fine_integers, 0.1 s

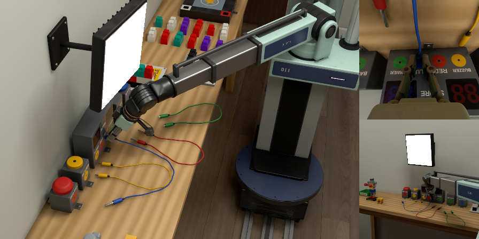R 629 -628 832, 1 -51 -86, 100 0 1, 13. Base. Camera 1978 -107 2120, -75 -16 -64, -24 97 4
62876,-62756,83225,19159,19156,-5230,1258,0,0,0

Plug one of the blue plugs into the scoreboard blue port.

62816,-62533,83252,19182,19222,-5299,2574,-2,0,3
